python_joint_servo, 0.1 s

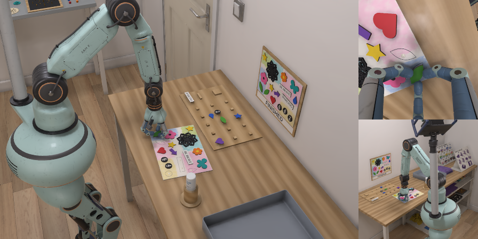R joints 21 39 128 14 8 -133, 336 -139 811, 0 0 -100, -13 99 0, 21, tips 0 -20 133, 16 9 132, -15 9 132. Torso joints 308. Base. Camera -369 -1191 1968, 47 60 -65, 78 -62 -1
arm.servo_j([0.372, 0.682, 2.230, 0.251, 0.142, -2.325])
arm.gripper.move(0.021)
arm.move_thumb(0.000, -0.020, 0.133)
arm.move_index(0.016, 0.009, 0.132)
arm.move_middle(-0.015, 0.009, 0.132)
torso.move(0.308)
base.move(0.000, 0.000, 0.000)

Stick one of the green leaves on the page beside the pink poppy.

arm.servo_j([0.373, 0.697, 2.226, 0.274, 0.130, -2.348])
arm.gripper.move(0.018)
arm.move_thumb(0.000, -0.018, 0.131)
arm.move_index(0.016, 0.007, 0.131)
arm.move_middle(-0.015, 0.007, 0.132)
